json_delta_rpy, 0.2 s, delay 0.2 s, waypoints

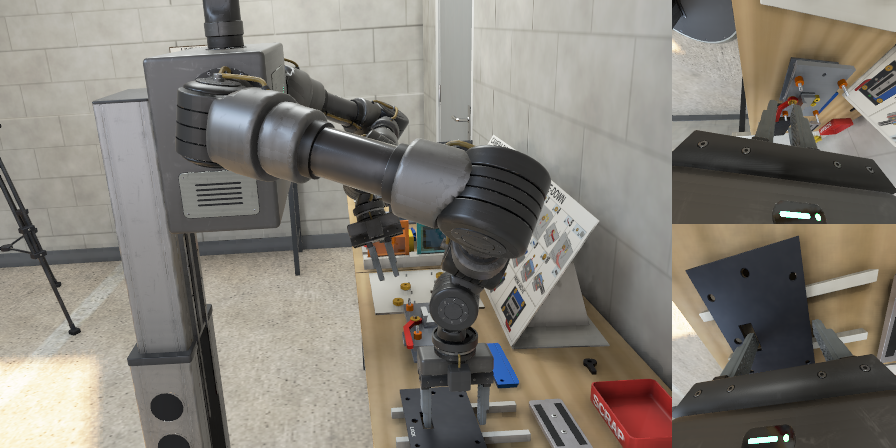R 392 -245 20, 0 0 -100, 100 0 0, 76. L 319 108 125, 22 -47 -86, 97 1 24, 21. Base. Camera 232 -1069 637, -1 95 -32, 100 -1 -6

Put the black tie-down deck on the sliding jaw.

{"right": {"position": {"x": -0.1, "y": 0.0, "z": 0.2}, "rotation": {"roll": -0.1, "pitch": 0.0, "yaw": -0.5}, "grip": 0.56}, "left": {"position": {"x": -0.3, "y": 0.0, "z": -0.4}, "rotation": {"roll": 0.1, "pitch": -0.1, "yaw": 0.1}}, "base": {"forward": -0.4, "left": 0.0, "turn_left": 0.1}}
